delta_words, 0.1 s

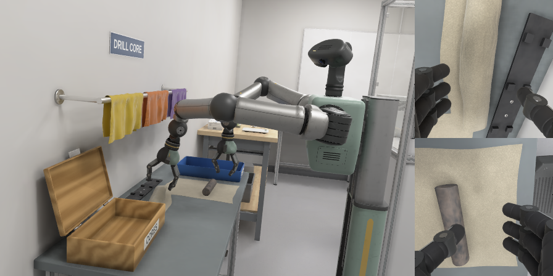R 114 438 1651, 0 100 0, 98 0 -21, 44, tips 0 -32 145, 23 30 147, 0 30 147, -23 30 146. L -161 446 1437, -25 97 0, -97 -25 2, 78, tips 0 48 145, 23 -47 147, 0 -47 146, -23 -47 147. Base. Camera 534, 1 17 98, 100 -7 0

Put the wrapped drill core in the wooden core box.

R right 0 tipaway 0 open 1t500500500i500500500m500500500r500500500 L left 2 down 5 away 4 tipright 1 open 1t500500500i500500500m500500500r500500500 B500500500
